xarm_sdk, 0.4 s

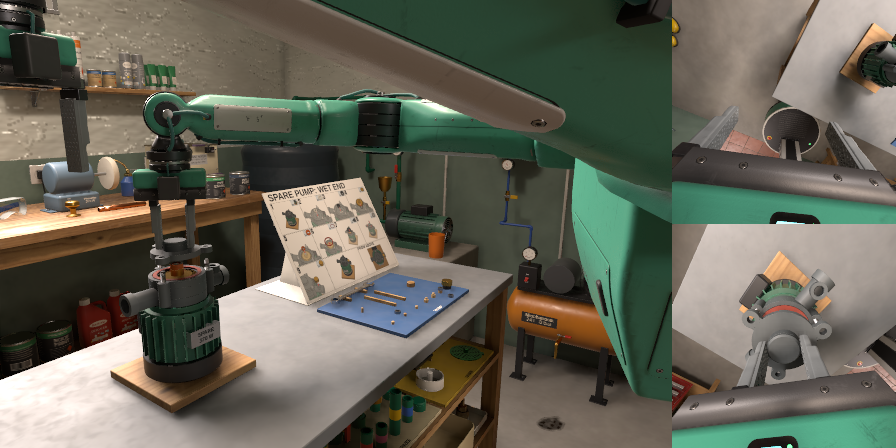R 754 -130 1066, 0 1 -100, -84 -54 -1, 39. L 658 193 1224, 0 0 -100, 0 -100 0, 110. Base. Camera 229 518 1265, 33 -92 -21, -94 -34 -1
right.set_servo_cartesian([753.5, -129.9, 1066.2, -179.5, 0.5, -57.3])
right.set_gripper_position(305)
left.set_servo_cartesian([657.6, 193.4, 1224.5, -180.0, 0.1, 0.0])
left.set_gripper_position(850)
base.move(0.0, 0.0, 0.0)

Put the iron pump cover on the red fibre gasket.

right.set_servo_cartesian([752.6, -129.5, 1059.9, -179.5, 0.5, -57.3])
right.set_gripper_position(228)
left.set_servo_cartesian([657.3, 193.4, 1224.6, -179.9, 0.1, 0.0])
